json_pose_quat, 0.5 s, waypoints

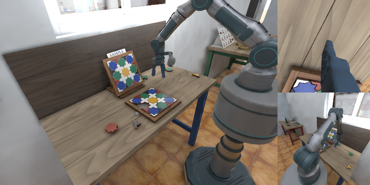R 514 267 76, -20 -11 -97, -84 -50 23, 77. Base. Camera -362 837 611, 77 -32 -55, -40 -91 -4
{"arm": {"position": [0.514, 0.267, 0.076], "rotation": [0.098, 0.864, -0.490, -0.060], "gripper": 0.077}, "base": [0.000, 0.000, 0.000]}

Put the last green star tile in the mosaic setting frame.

{"arm": {"position": [0.627, 0.114, 0.076], "rotation": [0.095, 0.906, -0.409, -0.042]}}
